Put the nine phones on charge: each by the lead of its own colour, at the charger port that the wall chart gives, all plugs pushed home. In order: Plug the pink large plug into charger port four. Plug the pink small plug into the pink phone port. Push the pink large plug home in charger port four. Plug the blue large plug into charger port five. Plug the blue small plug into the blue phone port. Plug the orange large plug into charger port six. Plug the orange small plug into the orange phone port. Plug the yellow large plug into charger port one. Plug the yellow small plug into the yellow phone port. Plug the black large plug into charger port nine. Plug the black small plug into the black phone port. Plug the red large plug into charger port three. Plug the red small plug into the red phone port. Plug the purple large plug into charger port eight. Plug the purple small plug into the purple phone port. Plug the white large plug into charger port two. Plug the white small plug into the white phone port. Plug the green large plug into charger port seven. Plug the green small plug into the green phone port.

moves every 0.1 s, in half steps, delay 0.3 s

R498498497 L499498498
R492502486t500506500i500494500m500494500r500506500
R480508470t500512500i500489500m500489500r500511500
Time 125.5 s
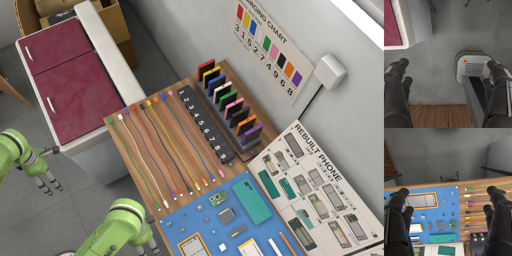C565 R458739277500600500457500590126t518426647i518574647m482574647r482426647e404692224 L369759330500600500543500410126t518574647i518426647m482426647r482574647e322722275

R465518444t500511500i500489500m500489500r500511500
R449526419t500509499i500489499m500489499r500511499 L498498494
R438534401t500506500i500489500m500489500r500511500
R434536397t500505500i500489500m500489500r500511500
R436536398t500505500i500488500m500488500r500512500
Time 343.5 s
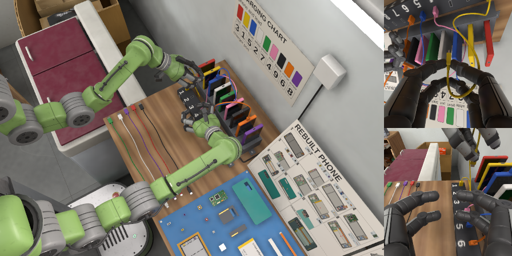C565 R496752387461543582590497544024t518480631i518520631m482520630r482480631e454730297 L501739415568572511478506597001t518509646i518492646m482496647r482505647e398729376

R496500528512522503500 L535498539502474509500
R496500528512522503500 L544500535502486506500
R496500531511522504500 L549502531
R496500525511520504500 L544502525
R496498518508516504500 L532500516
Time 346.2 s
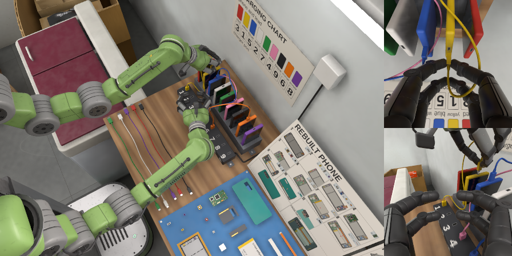C565 R496752402491524597600500509024t518480631i518520631m482520630r482480631e440740294 L516741432560572535449501586002t518510647i518492647m482496647r482506647e412721380

L499514498
L497518500t501483492i500524487m500526485r500475486
L497522500t501480490i500528484m500530481r500471482
L497528500t501477487i500532480m500534477r500467478
L500530500t500474485i500536476m500537473r500464474
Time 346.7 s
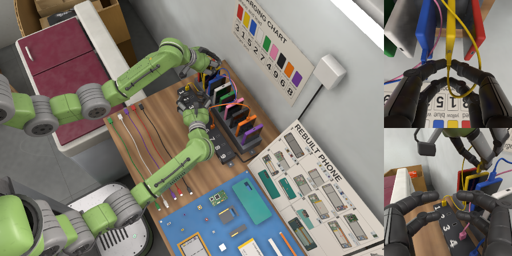C565 R496752402491524597600500509024t518480631i518520631m482520630r482480631e440740295 L516742432560571536448501586002t518510646i518492646m482496647r482506647e412722379

L500530500t501472483i500539473m500540469r500460470
Lt501469480i500542468m500543464r500458466
L497522500i500542469
Lt501470481
R499500498 L497520500i500541469m500542465r500459467
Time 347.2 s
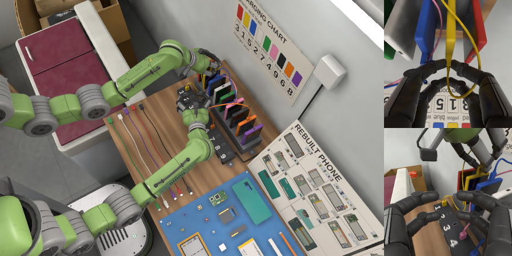C565 R496752402491524597600500509024t518480631i518520631m482520630r482480631e440740295 L517744432561571536448501586001t518509646i518492646m482496647r482505647e412723379

R503500488 L497512500t501478488i500532480m500532477r500468478
R508498474503500500500 L496504498t501494497i500510494m500508493r500491494
R511496459 L498500497500502503500t500506500i500494500m500490499r500509499
R513494448506498501500 L498496497501504502500t500508501i500491501m500488500r500511501
R515492436506498501500 L494490495t500508501i500490501r500510501
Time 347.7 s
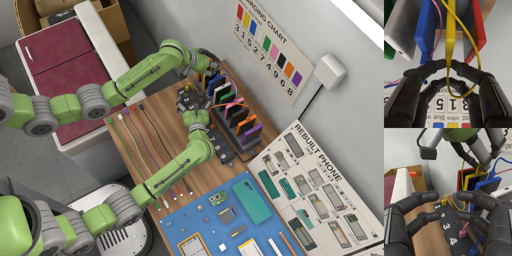C565 R497752399491524597600500509024t518480631i518520631m482520630r482480631e440741293 L516744432560572535448501586002t518509646i518492646m482495647r482505646e412723379

R516492428506500501500 L486480491t500504501i500494501
R518494424506500501500 L478470487t500501500i500498500
R519494426506498501500 L472462483500502500500t500499500i500501500
R520494427507498500500 L464464479
R520494427507500500500 L454468475
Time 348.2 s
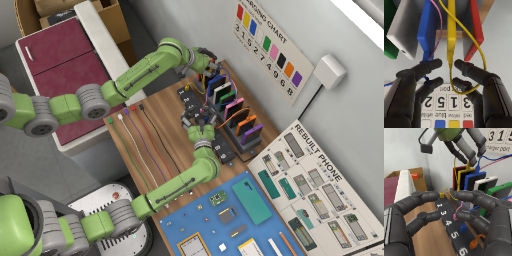C565 R501751382491519598600500509024t518480631i518520631m482520630r482480631e438743285 L514740430560572535450500586019t518518647i518482647m482484647r482516646e410723378

R520494427506500501500 L435474464
R519492428506498501500 L418482454
R515494434506498501500 L405488447
R514494442 L401492445
R511496454503500500500 L418494454
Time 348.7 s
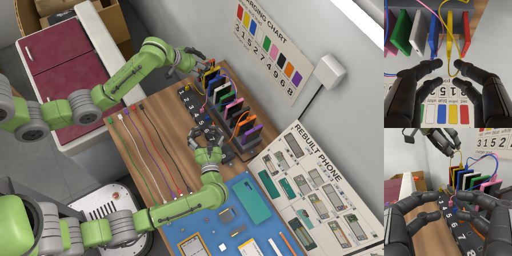C565 R508749361490513599599500510024t518480631i518520631m482520630r482480631e439744279 L497733420561571534450500587017t518517647i518483647m482484647r482516646e400727373

R509496466503500500500 L441498469
R505500484 L471500485
hold
R498500501
hold
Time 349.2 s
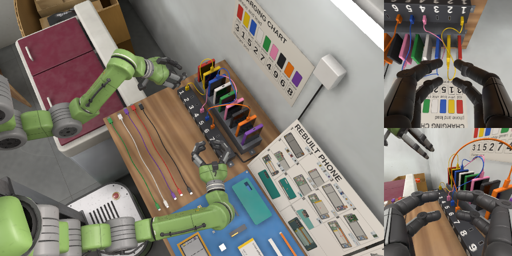C565 R510748352490511599599500510024t518480631i518520631m482520630r482480631e440744276 L482731411561571534451500587017t518517647i518483647m482484647r482516646e386732367

hold
hold
L494500499
R497498500
hold
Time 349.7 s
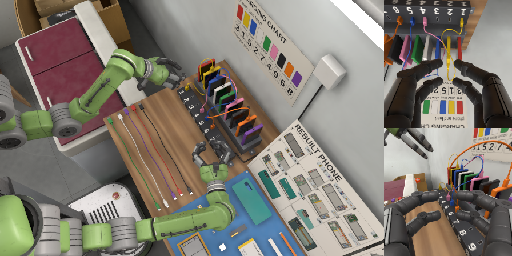C565 R510749352490511599599500510024t518480631i518520631m482520630r482480631e440744276 L482731412560572534450500587017t518517647i518483647m482484647r482516646e386732367

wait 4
Lt500503501i500497501m500497501r500503501
Lt500516504i500484504m500483504r500517504
Lt500537505i500463505m500463505r500537505
Lt500548500i500451500m500451500r500549500
Lt500540496i500457496m500458496r500543496
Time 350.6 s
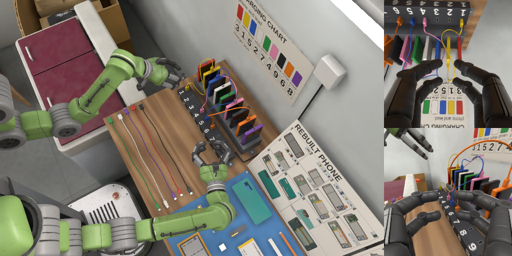C565 R510749352490511599599500510024t518480631i518520631m482520630r482480631e440744276 L482732412560572534450500587035t518526649i518475649m482475649r482525649e386732367

Lt500523495
Lt500510497
hold
hold
hold
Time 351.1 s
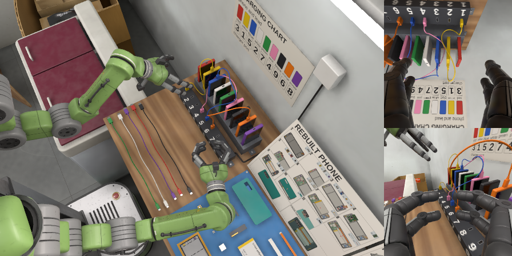C565 R510749352490511599599500510024t518480631i518520631m482520630r482480631e440744276 L482732412560572534450500587126t518574647i518427647m482427647r482573647e386732367

R486498495500494500500 L484506499497490500500t500489500i500505500m500505500r500495500
R471498492500486500500 L469516496492478503500t500487500i500511500m500510500r500489500
R448498481500474500500 L450530493486462505500t500489500i500511500m500510500r500489500
R428498474500464500500 L436540491481450504500t500493499i500510499m500510499r500490499
R417498473502458499500 L431548492479442506500t500494499i500510499m500510499r500490499
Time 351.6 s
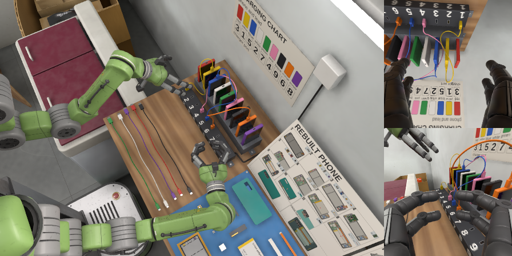C565 R507749351485511598599500515024t518480631i518520631m482520630r482480631e440744275 L479734411557573537444502583118t518565647i518432647m482432648r482569647e384733365

R418498474502456499500 L435554497478440507500t500495500i500510500m500510500r500489500e487504492
R434502479500464500500e510494503 L444560502476438508500t500495500i500511500m500511500r500488500e495500496
R458500487498476501500 L452564509475438506500t500494500i500512499m500512499r500487498
R478500494500486500500 L456568511476438508500t500493500i500511496m500511496r500488494
L456568511476438508500t500492500i500512490m500512490r500487488
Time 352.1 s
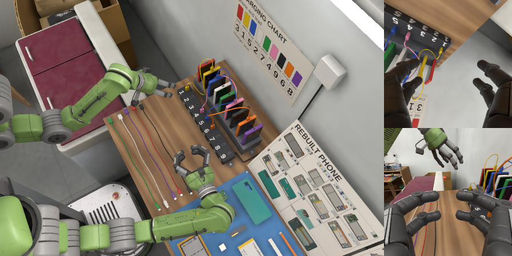C565 R487748344454511588589500546024t518480631i518520631m482520630r482480631e440743275 L462747410532584545410511543092t518556647i518448647m482448647r482552647e379734362

L452570509476440508500t500492499i500513485m500513485r500487486
L449572509476440505500t500491496i500511488m500511488r500489490
L446576505478440507500t500491492i500510493m500510493r500490495
L448574504479444506500t500491489i500510498m500510498r500491499
R497498500 L457560503484456505500t500489488i500511499m500511499r500494499
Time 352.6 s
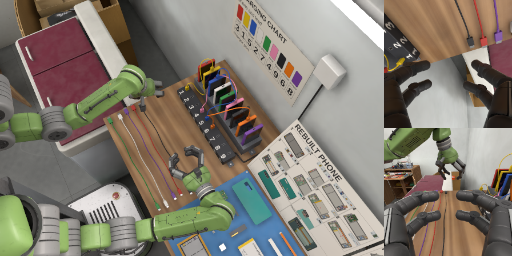C565 R485749344449510585586500551024t518480631i518520631m482520630r482480631e440742276 L449767413503594534401508485059t518543645i518468633m482468633r482531632e379731364

L470540500488470504500t500490492i500505500m500506500r500494500
L484518499494486502500t500492496i500505500m500505500r500495500
L493504500t500494499r500496500
Lt500495500
Lt500493500
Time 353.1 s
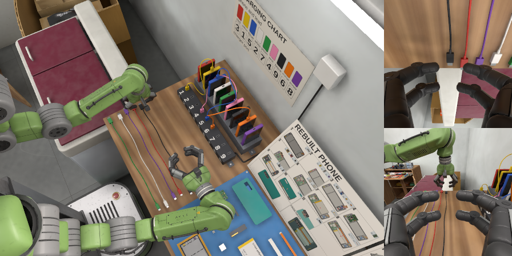C565 R484749344449511585586500551024t518480631i518520631m482520630r482480631e440742276 L439780413489597520412500452033t518528631i518479631m482480631r482521631e378730365

Lt500496499i500504498m500504498r500496498
Lt500498500i500500499m500500499r500500499
L500500500t500499499i500502499m500502499r500498499
L501500502t500498500i500498501m500498501r500502501
hold
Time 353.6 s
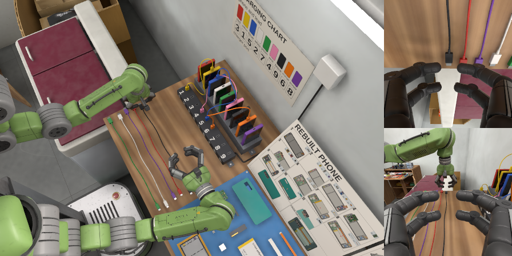C565 R484749344449510585586500551024t518480631i518520631m482520630r482480631e440742276 L439780413489597520412500452021t518520630i518483630m482483630r482517630e378730365

hold
L499498498
hold
L494506505
L486522515500498500500
R498500501 L483534520
L486540518
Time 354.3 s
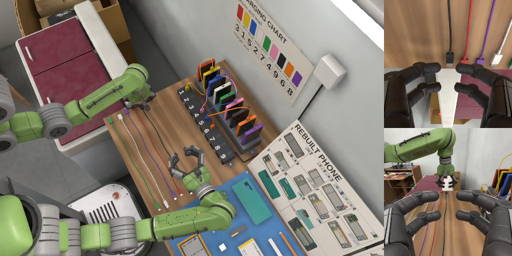C565 R484749344449510585586500551024t518480631i518520631m482520630r482480631e440742276 L439781414489597520412500452021t518518630i518481630m482482631r482519631e378731366

L490536513
L494528505
L500516503
L507508502
L511506504
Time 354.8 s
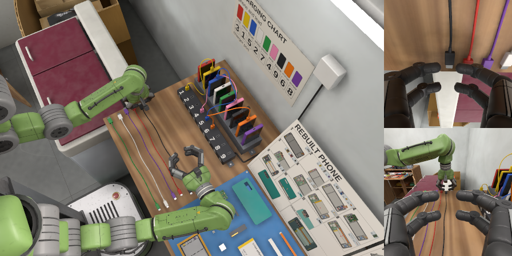C565 R484749344449511585586500551024t518480631i518520631m482520630r482480631e441742276 L436790418488597520413499451021t518518630i518481631m482481631r482519631e377734366

L516504508
L514504509
L506506505t500501501
L501506502
Lt501500501
